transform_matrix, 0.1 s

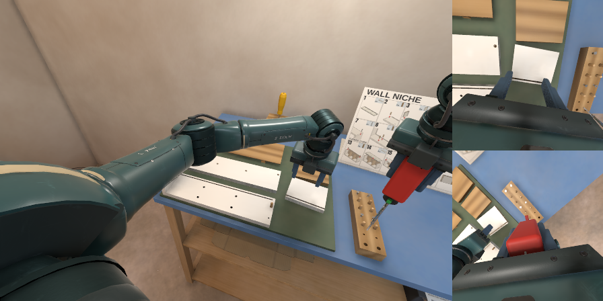R 563 -82 1044, 19 -5 -98, -25 -97 0, 42. L 601 107 901, 17 3 -98, 8 -100 -1, 60. Base. Head 36 38. Camera 100 50 1353, 64 46 -62, 58 -81 0
right matrix: 0.949 -0.254 0.187 0.563 -0.248 -0.967 -0.053 -0.082 0.194 0.004 -0.981 1.044; gripper: 0.042
left matrix: 0.981 0.084 0.173 0.601 0.081 -0.996 0.026 0.107 0.174 -0.011 -0.985 0.901; gripper: 0.060
base: 0.000 0.000 0.000
head: 0.620 0.663

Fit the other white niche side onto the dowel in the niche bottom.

right matrix: 0.949 -0.254 0.187 0.563 -0.248 -0.967 -0.052 -0.082 0.194 0.003 -0.981 1.045; gripper: 0.032
left matrix: 0.977 0.130 0.169 0.625 0.127 -0.991 0.030 0.094 0.171 -0.008 -0.985 0.883
head: 0.618 0.664
